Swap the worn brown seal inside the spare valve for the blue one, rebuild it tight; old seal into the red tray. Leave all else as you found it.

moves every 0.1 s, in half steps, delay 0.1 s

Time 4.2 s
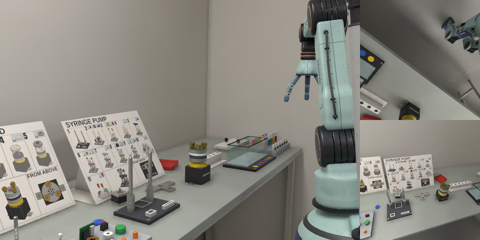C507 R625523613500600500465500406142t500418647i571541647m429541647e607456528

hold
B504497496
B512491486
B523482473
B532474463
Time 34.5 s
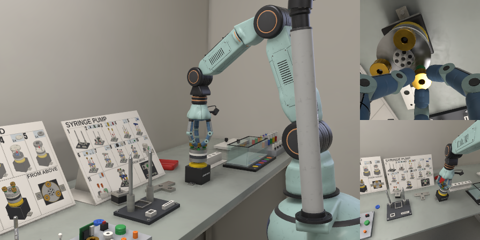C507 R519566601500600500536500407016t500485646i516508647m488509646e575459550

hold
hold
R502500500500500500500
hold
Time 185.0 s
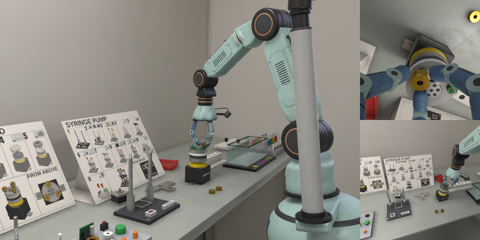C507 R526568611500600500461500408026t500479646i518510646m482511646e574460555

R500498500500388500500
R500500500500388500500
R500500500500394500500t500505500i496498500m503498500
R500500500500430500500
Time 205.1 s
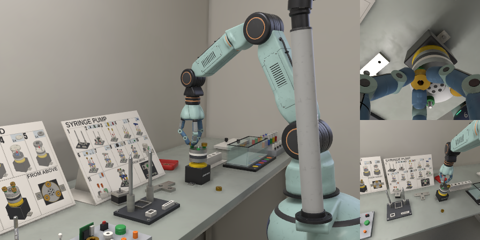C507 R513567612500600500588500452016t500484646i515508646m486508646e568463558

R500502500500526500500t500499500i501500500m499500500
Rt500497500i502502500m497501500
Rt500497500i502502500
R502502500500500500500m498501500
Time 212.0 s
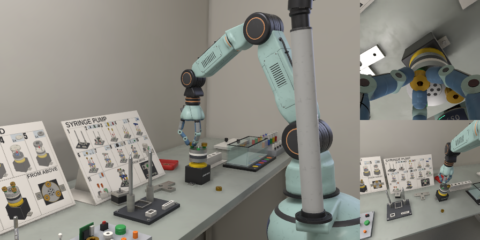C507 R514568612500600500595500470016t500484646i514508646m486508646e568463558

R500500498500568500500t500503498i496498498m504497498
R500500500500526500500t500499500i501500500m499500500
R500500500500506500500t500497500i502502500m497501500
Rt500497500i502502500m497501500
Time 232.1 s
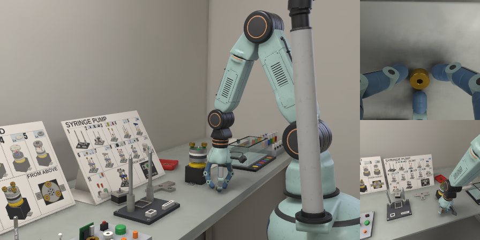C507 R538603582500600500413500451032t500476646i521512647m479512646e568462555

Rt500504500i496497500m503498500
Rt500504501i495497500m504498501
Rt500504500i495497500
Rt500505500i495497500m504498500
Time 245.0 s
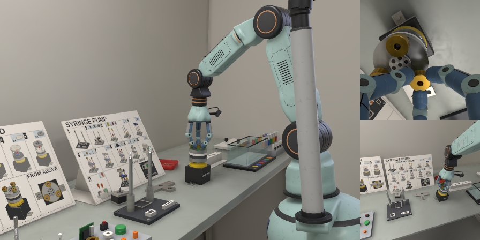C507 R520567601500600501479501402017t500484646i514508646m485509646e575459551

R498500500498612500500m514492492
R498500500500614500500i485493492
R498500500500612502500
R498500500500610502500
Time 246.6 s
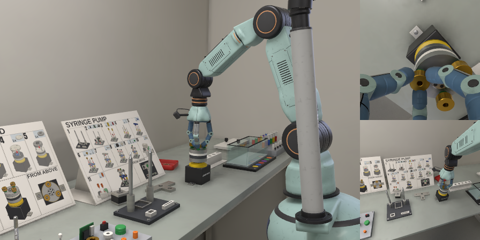C507 R519567601500600500544500590016t500484646i514508646m485508646e574459551

R502500500500612500500
R502500500500612500500
R502500500500612500500
R502500500500614502500
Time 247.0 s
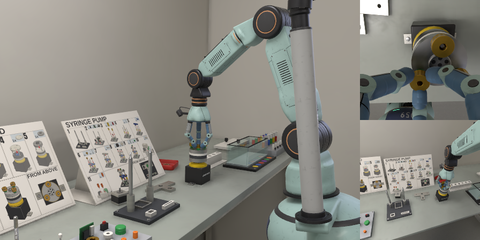C507 R519567601500600500597500526016t500484646i514508646m485508646e574459551

R500500500500614502500
R500500498500606500500t500508496i488496494m510494494
R500500498500566500500t500503499i496499499m504498499
R500500500500526500500t500499500i501500500m499500500
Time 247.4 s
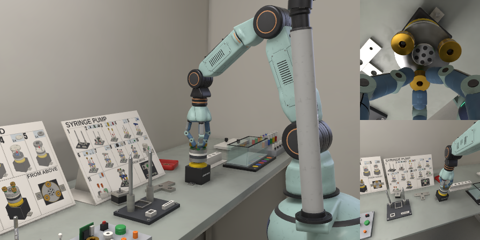C507 R520567601500600501586500450017t500484646i514508646m485508646e575459551

Rt500497500i503501500m497501500
hold
R500500500
Ri501501500m500501500
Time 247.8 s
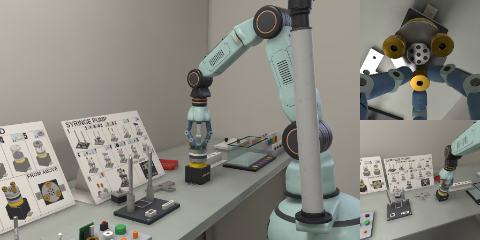C507 R520567601500600501583500445023t500481646i517509646m483509646e574459551

R500500500500492500500t500499500i501501500m500501500
R500500500500452500500i501501500
R500500500500410500500t500498501i501501500m499501501
R500500500500392500500
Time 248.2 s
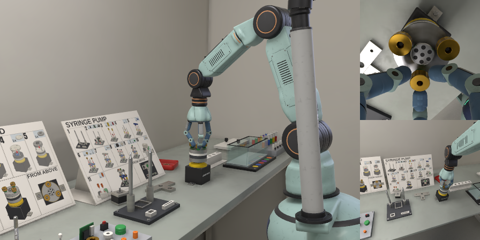C507 R520567601500600501597500477025t500480646i518510646m483510646e575459551

R500500500500390500500
R500500500500388498500
R500500500500388498500
R500500500500388500500
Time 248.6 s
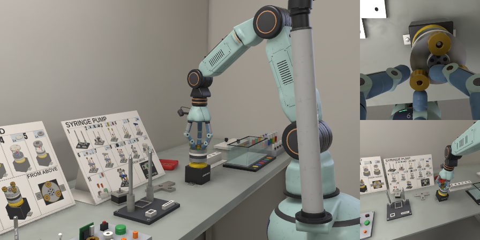C507 R520567601500600500582500558026t500479647i518510647m482511647e574459551

R500500500500388500500
R500500500500388500500
R500500500500388500500
R500500500500388500500
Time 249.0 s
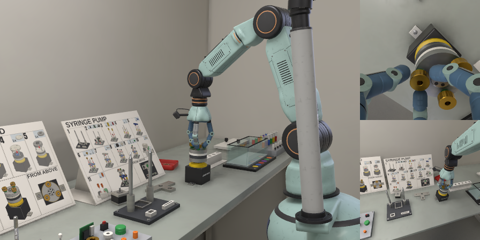C507 R520567601500600500511500599026t500479647i518510647m482511647e575459551

R500500500500388500500
R500500500500388498500
R500500500501388498500
R500500500500388500500
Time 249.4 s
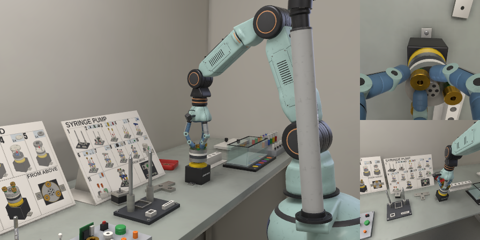C507 R520567601500600500433500574026t500479647i518510647m482511647e574459551

R500500500500388500500
R500500500500388500500
R500500498500388500500
R500500500502388500500
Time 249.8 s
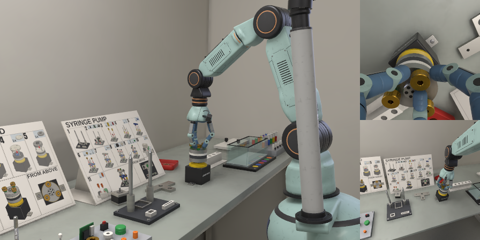C507 R520567601500600500400500498026t500479647i518510647m482511647e575459551

R500500500501386498500
R500500500500390498500
R500500500500390500500
R500500500500388500500
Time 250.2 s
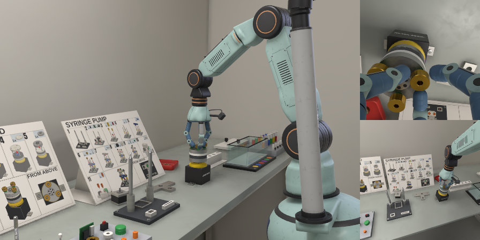C507 R520567601500600500435500424026t500479647i518510647m482511647e575459551

R500500500502386500500
R500500500502388500500
R500500500500388498500
R500500500500386498500
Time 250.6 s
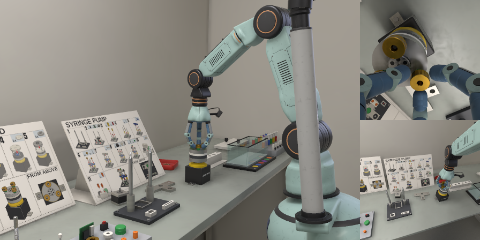C507 R520567601500600500516500401026t500479647i518510647m482511647e574459551

R500500500500396500500t500506500i496498500m505497500
R500500500500434500500
R500500500500474500500t500506500i496498500m505497500
Rt500501499i496497500m501499499
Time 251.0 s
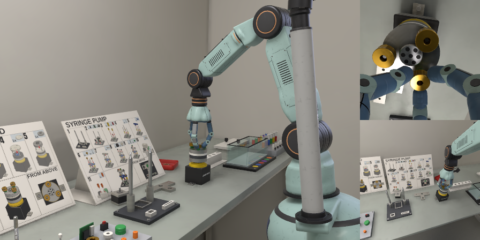C507 R519567601500600500562500422019t500483648i516509647m484509648e574459551

Rt500504498i496498498m505497497
R500500500500500500500t500509496i491494495m511494494
R500500500t500511496i490494494m513493494
R500500500500508500500
R500500500500548500500
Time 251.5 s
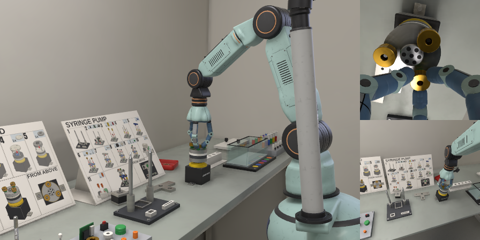C507 R519567601500600500561500420017t500484647i514509646m485509647e574459551

R500500500500588500500
R502500500500608500500t500510495i489494494m512492494
R502500500500612502500t500511495i487493493m513491493
R502500500500612502500t500512494i485493492m514490492
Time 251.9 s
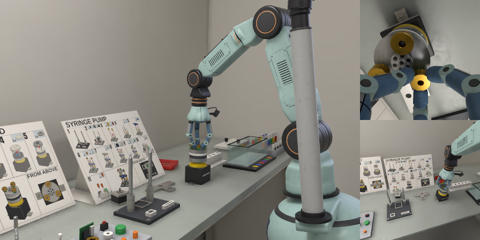C507 R519568601500600501490500401017t500484647i515508646m486509647e575459551

R502500500500612500500i485492491m515490491
R500500500498612500500
R500498498498612500500t500512494i485492492
R500498498500614500500
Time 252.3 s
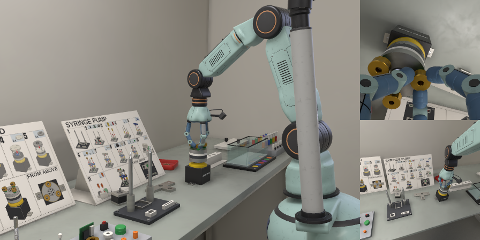C507 R520568601500600500418500442016t500484647i514508646m486508647e574459551

R500500500500610500500
R500498500500612502500
R500498500500614502500
R500500498498614500500
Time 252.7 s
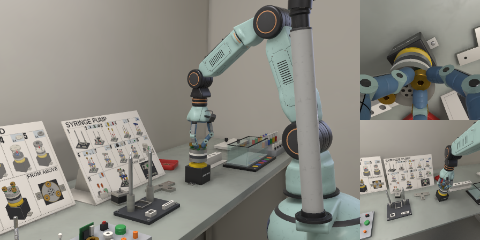C507 R520568601500600501403500522016t500484647i515508646m486508647e575459551

R500500500498612500500
R498498500500612500500
R498498500500612502500
R500500500500614502500
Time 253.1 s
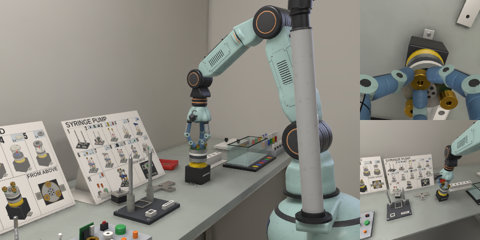C507 R520568601500600500452500588016t500484647i514508646m486508647e574459551

R500500500500612502500
R498498500500612500500
R498498500500612500500
R498500500500612502500
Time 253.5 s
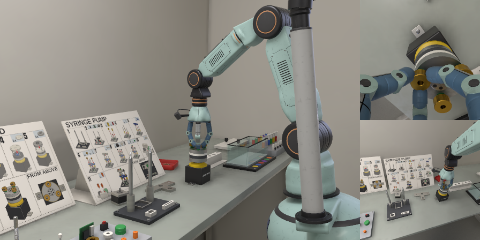C507 R520568601500600500535500594016t500484647i514508646m486508647e574459551

R500500500500612502500
R500498502500614500500
R500498502500614500500
R500500502500612502500
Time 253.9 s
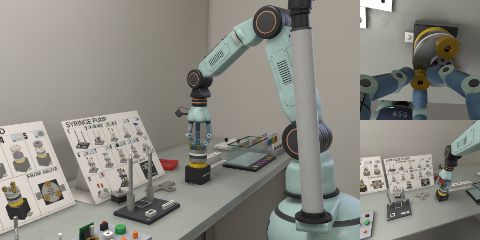C507 R520568601500600500593500535016t500484647i514508646m486508647e574459551

R500500502500612502500
R500498500500614500500
R500498500500604500500t500510496i488494494m511493494
R500500502500566500500t500503498i496498498m504498498
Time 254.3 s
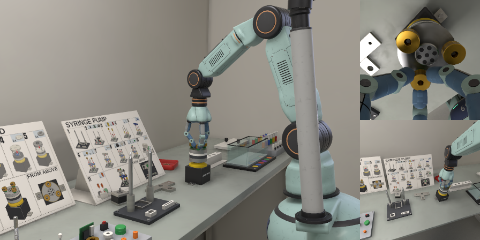C507 R519568601500600500589500455016t500484647i515508646m486508647e574459551

R502498501500526500500t500499500i501500500m499500500
Rt500497500i503501500m498501500
R500500500t500496500i504502500m497502500
Ri503502500
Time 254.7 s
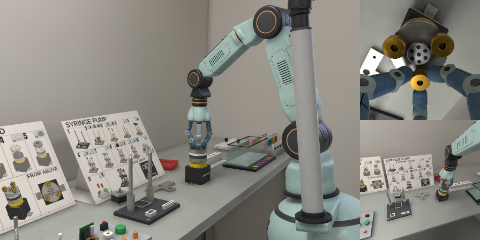C507 R520568601500600500583500445023t500481647i517509646m483510647e574459551

Ri501501500
R500500500500492500500m499500500
R500500500500454500500
R500500500500410500500
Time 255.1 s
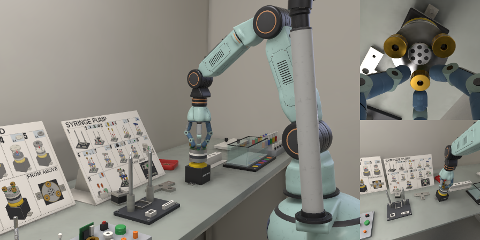C507 R519568601500600500591500458026t500479647i518510647m482511647e574459551

R500500500500390500500
R500500500500388500500
R500500500500388500500
R500500500502388500500
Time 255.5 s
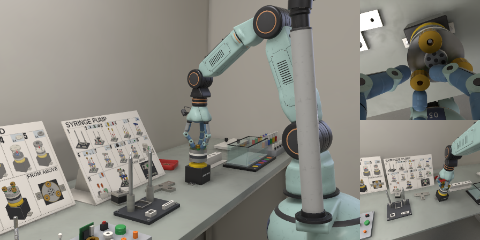C507 R519568601500600500592500539026t500479647i518510647m481510647e574459551

R500500500502388500500
R500500500500386498500
R500500500500388498500
R500500500500388500500
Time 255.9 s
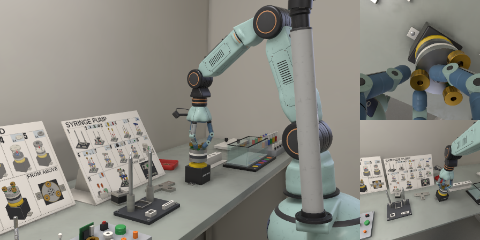C507 R519568601500600500532500595026t500479647i518510647m481510647e574459551

R500500500500386500500
R500500500500388500500
R500500500500390498500
R500500500500388498500
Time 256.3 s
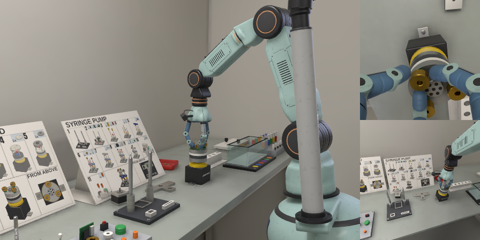C507 R520568601500600500449500586026t500479647i518510647m481510647e574459551

R500500500500388500500
R500500500500388500500
R500500500502388500500
R500500500502388500500
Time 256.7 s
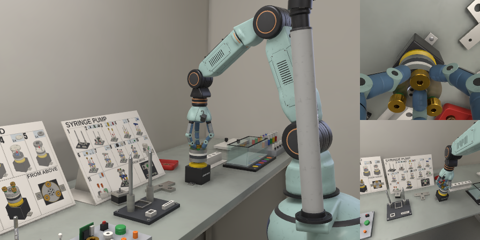C507 R519568601500600500402500518026t500479647i518510647m481510647e574459551

R500500500500388498500
R500500500500388498500
R500500500500390500500
R500500500500388500500
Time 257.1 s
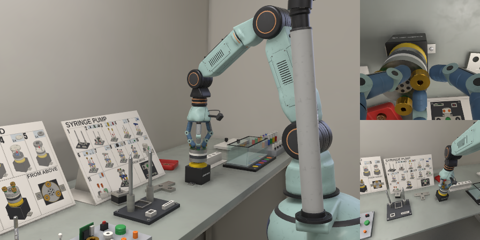C507 R519568601500600500421500439026t500479647i518510647m481510647e574459551

R500500500502388500500
R500500500502386500500
R500500500500386498500
R500500500500386498500
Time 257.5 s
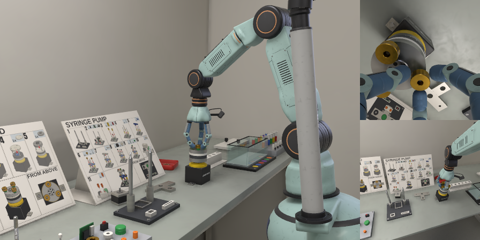C507 R520568601500600500493500400026t500479647i518510647m481510647e574459551

R500500500500386500500
R500500500500394500500t500506500i496498500m505497500
R502500500500432500500
R500500500500476500500t500506500i496498500m505497500
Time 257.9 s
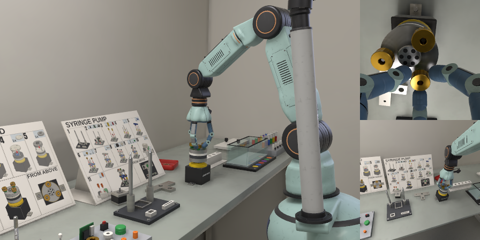C507 R520568601500600500561500420020t500483647i516509647m484509647e574459551

R500500500500494500500t500501499i495497500m502499499
Rt500506497i494496497m508496496
Rt500515492i484490490m518490489
Rt500522489i477486484m526486483
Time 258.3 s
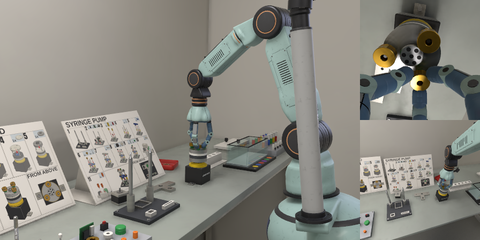C507 R520568601500600500563500422017t500484647i514508647m485508647e574459551

R500500498500508500500t500517491i481489488m521488487
R500498498500544500500
R500498498500582500500t500517491i480490487m522487486
R500498500500598502500t500519490i477489485m523485484
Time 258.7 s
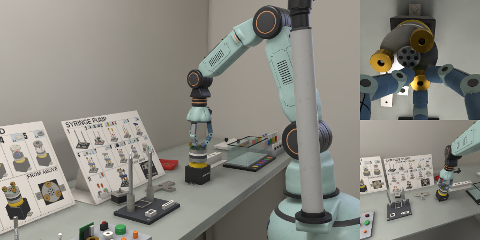C507 R520568601500600500535500406016t500485646i515507646m486509646e574459551

R500498500500602502500t500521488i474488482m525483481
R500498498500602500500t500522487i473488481m526482480
R500498498500602500500
R500498500500602500500
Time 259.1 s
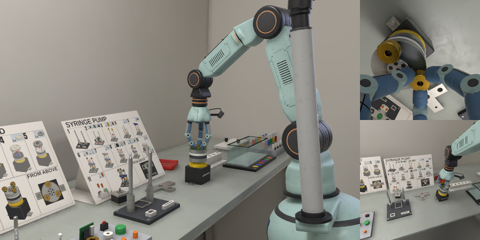C507 R520568601500600501460501409015t500485646i514507646m486508646e574459551

R500498500500602500500
R498498500498602500500
R498498500499602502500
R498498500500602502500
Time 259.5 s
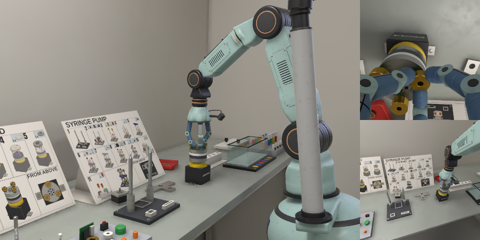C507 R520568601500600500407500462015t500485646i514507646m486508646e574459551

R498498500500602500500
R498498500500602500500
R498498500500604500500i473489482
R498498500500602502500
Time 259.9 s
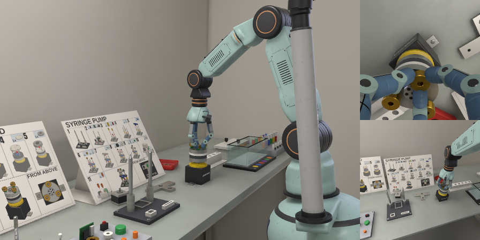C507 R520568601500600500407500538015t500485646i514507646m486508646e574459551

R500498502500602502500
R500498502500602502500
R500498502500604500500
R500498502500602500500
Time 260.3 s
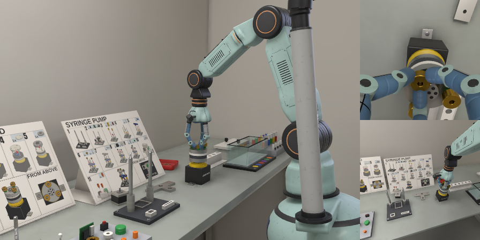C507 R520568601500600500460500592015t500485646i514507646m486508646e574459551

R500498502500604502500
R500498502500602502500
R500498502500602502500
R502498501500602500500
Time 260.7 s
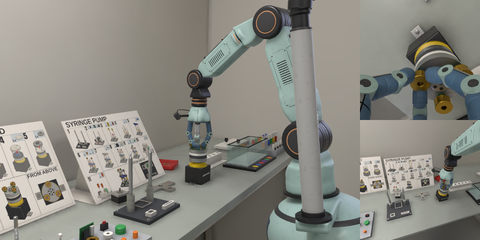C507 R519568601500600500536500593015t500485646i514507646m486508646e574459551

R502498501500600500500i472489482m526482480
R502498501500598502500
R502498500500594502500
R502498500500584500500
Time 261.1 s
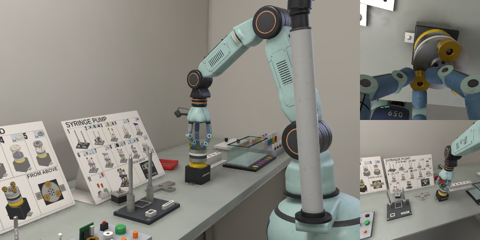C507 R519568601500600500590500545015t500485646i514507646m486508646e574459551

R502498500500576500500
R502498500500570500500
R502498500500566500500
R502498500500564500500
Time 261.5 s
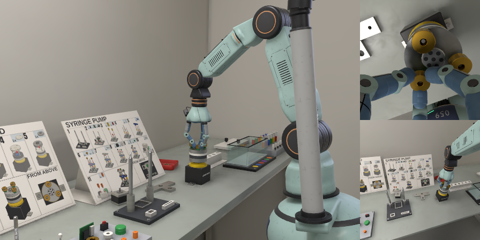C507 R519568601500600500600500492015t500485646i514507646m486508646e574459551

R502498500500560500500
R502498500500560500500t500522488i471491481m526480480
R502498500500556500500
R502498500500534500500
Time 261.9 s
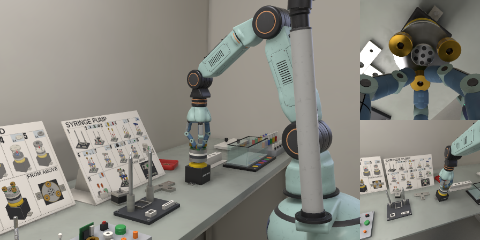C507 R519568601500600500587500450015t500485646i515506646m487509646e574459551

R500498500500514500500i470493481m524478480
hold
hold
hold
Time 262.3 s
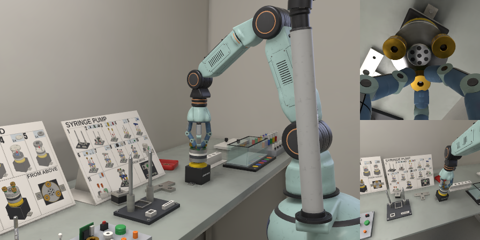C507 R519568601500600500584500445015t500485646i515506646m487510646e574459551

Rt500521488i469495481m523477480
R501496498
hold
Ri469495481m524476479
hold
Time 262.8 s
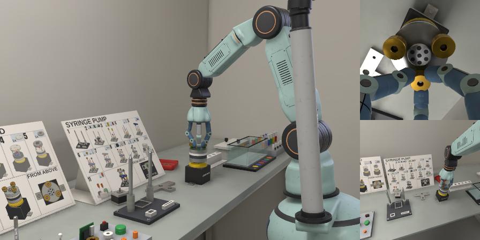C507 R519568601500600500584500445015t500485646i515506646m487509646e574459551

hold
Rt500511495i484495492m513489492
Rt500501500i500499500m501500500
Rt500498500i502501500m498501500
Rt500496500i503503500m496502500
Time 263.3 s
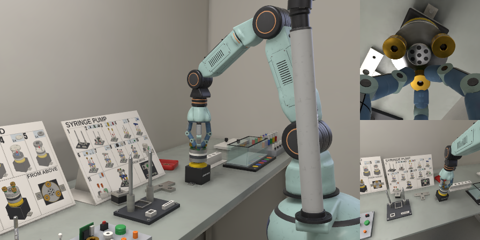C507 R519568601500600500584500445018t500484647i517505647m486510647e574459551

Rt500495499i503504499m495502499
Rt500495499i503505500m495501500
Ri501503500m497500500
Rt500499500
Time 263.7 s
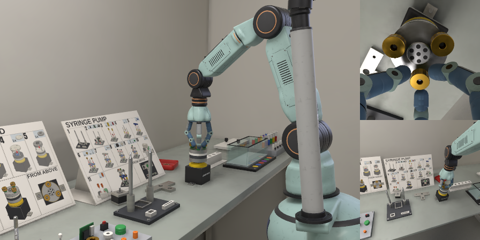C507 R520567601500600500583500445028t500478646i520510646m481512646e574459551

hold
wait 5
R500480500
R500456502
R501434514
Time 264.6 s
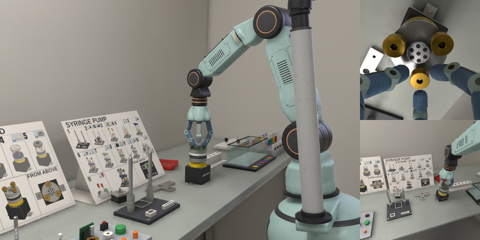C507 R520564601500600500583500445029t500478646i520511646m481511646e576458549

R501420527t500494500i505504500m494503500
R500412541t500482500i516510500m484509500
R503412551t500481500i517510500m483510500
R502424547
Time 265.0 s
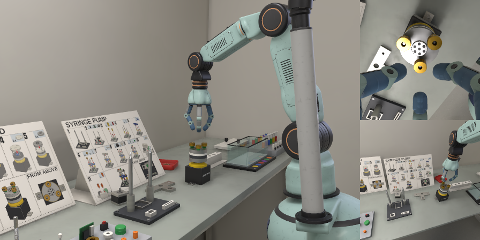C507 R520547608500600500583500445050t500466647i528516647m472516647e578457549

R501444537
R501470520i502501500m498501500
hold
hold
